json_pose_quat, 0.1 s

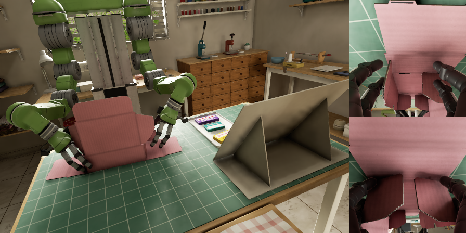R 501 -113 27, -1 57 -82, -100 -2 0, 100, tips 18 -57 146, 18 59 146, -18 80 141, -18 -78 143. L 479 155 35, -2 -57 -82, 100 -3 0, 79, tips 19 47 146, 18 -47 146, -18 -45 152, -18 54 150. Base. Camera 1206 88 453, -89 19 -41, 25 96 -9
{"right": {"position": [0.501, -0.113, 0.027], "rotation": [0.210, -0.683, 0.666, 0.216], "gripper": 0.100, "thumb": [0.018, -0.057, 0.146], "index": [0.018, 0.059, 0.146], "middle": [-0.018, 0.080, 0.141], "ring": [-0.018, -0.078, 0.143]}, "left": {"position": [0.479, 0.155, 0.035], "rotation": [0.210, 0.684, 0.664, -0.217], "gripper": 0.079, "thumb": [0.019, 0.047, 0.146], "index": [0.018, -0.047, 0.146], "middle": [-0.018, -0.045, 0.152], "ring": [-0.018, 0.054, 0.150]}, "base": [0.000, 0.000, 0.000]}

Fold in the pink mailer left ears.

{"right": {"position": [0.498, -0.112, 0.017], "rotation": [0.211, -0.685, 0.664, 0.214], "gripper": 0.104, "index": [0.018, 0.062, 0.147], "middle": [-0.018, 0.080, 0.142], "ring": [-0.018, -0.074, 0.145]}, "left": {"position": [0.492, 0.151, 0.034], "rotation": [0.211, 0.683, 0.665, -0.215], "index": [0.018, -0.047, 0.147], "ring": [-0.018, 0.054, 0.151]}}
